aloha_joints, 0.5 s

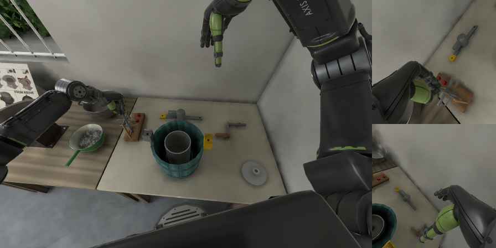R joints 99 39 -55 108 -106 112 -121, 463 -167 1261, 0 0 -100, 100 0 0, 96, tips 15 -12 123, 21 106 124, 4 106 125, -13 107 122, -28 104 102. L joints 67 42 -67 80 76 -57 -7, 600 193 960, 1 0 -100, -77 64 0, 1, tips 16 -37 124, 24 -49 125, 6 -55 126, -9 -41 57, -21 -40 52. Torso joints 471. Base. Camera 98 -16 1432, 60 -13 -79, -22 -98 0
[1.177, 0.737, -1.170, 1.404, 1.326, -0.996, -0.115, 0.01, 0.016, -0.037, 0.124, 0.024, -0.049, 0.125, 0.006, -0.055, 0.126, -0.009, -0.041, 0.057, -0.021, -0.040, 0.052, 1.730, 0.687, -0.952, 1.888, -1.854, 1.950, -2.112, 1.00, 0.015, -0.012, 0.123, 0.021, 0.106, 0.124, 0.004, 0.106, 0.125, -0.013, 0.107, 0.122, -0.028, 0.104, 0.102, 0.471, 0.000, 0.000, 0.000]

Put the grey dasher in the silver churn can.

[1.267, 0.746, -1.136, 1.474, 1.341, -1.115, -0.043, 0.00, 0.017, -0.050, 0.119, 0.022, -0.044, 0.123, 0.006, -0.046, 0.122, -0.010, -0.043, 0.056, -0.021, -0.042, 0.050, 1.730, 0.688, -0.951, 1.890, -1.853, 1.951, -2.111, 1.00, 0.015, -0.012, 0.123, 0.021, 0.106, 0.124, 0.004, 0.106, 0.125, -0.013, 0.107, 0.122, -0.028, 0.104, 0.102, 0.471, 0.000, 0.000, 0.000]
